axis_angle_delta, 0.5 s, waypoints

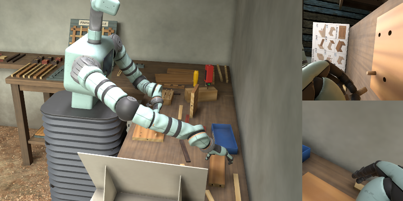R 661 -313 65, 2 42 -91, 100 -4 0, 81, tips 13 -7 104, 18 87 105, 3 87 105. L 390 -60 64, 53 -30 -79, 27 95 -18, 0, tips 15 -29 90, 16 -45 92, 5 -37 56. Base. Camera 549 -1581 893, -13 90 -41, 99 15 2

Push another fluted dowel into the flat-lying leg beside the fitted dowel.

right position: 0.0 0.0 0.0; thumb: 0.0 0.0 0.0; index: 0.0 0.0 0.0; middle: 0.0 -0.1 -0.1
left position: -1.8 -0.4 0.4; rotation: -0.02 -0.89 -0.45 21.5; thumb: 0.0 -0.3 -0.1; index: 0.0 0.3 -0.1; middle: 0.0 0.0 -0.1
base: 0.0 0.0 0.0
